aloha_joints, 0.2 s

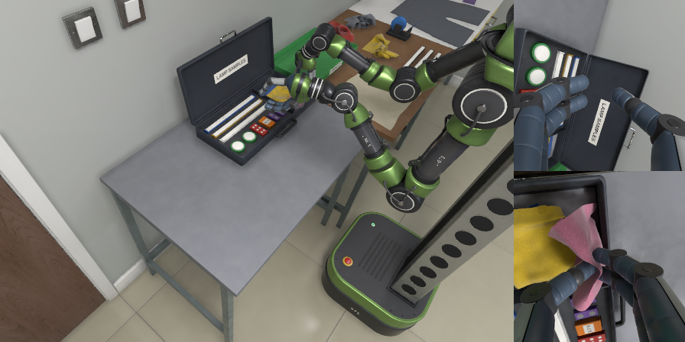R joints -17 34 79 -9 -83 -164, 660 -52 913, -16 0 -99, -99 0 16, 0, tips 0 -11 145, 12 1 147, -12 2 147. L joints 2 -2 136 -28 -42 -160, 590 312 1102, 76 29 -58, 54 20 82, 24, tips 0 22 145, 12 -20 147, -12 -20 147. Torso joints 599. Base. Camera 115 1000 1761, 37 -52 -77, -77 -63 5
[0.039, -0.035, 2.367, -0.492, -0.731, -2.792, 0.19, 0.000, 0.022, 0.145, 0.012, -0.020, 0.147, -0.012, -0.020, 0.147, -0.300, 0.585, 1.382, -0.153, -1.451, -2.867, 0.00, 0.000, -0.011, 0.145, 0.012, 0.001, 0.147, -0.012, 0.002, 0.147, 0.599, 0.000, 0.000, 0.000]

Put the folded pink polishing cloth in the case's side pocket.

[0.039, -0.035, 2.367, -0.492, -0.731, -2.792, 0.20, 0.000, 0.021, 0.145, 0.012, -0.020, 0.147, -0.012, -0.021, 0.147, -0.295, 0.604, 1.328, -0.150, -1.408, -2.865, 0.00, 0.000, -0.001, 0.141, 0.012, -0.007, 0.143, -0.012, -0.007, 0.143, 0.599, 0.000, 0.000, 0.000]
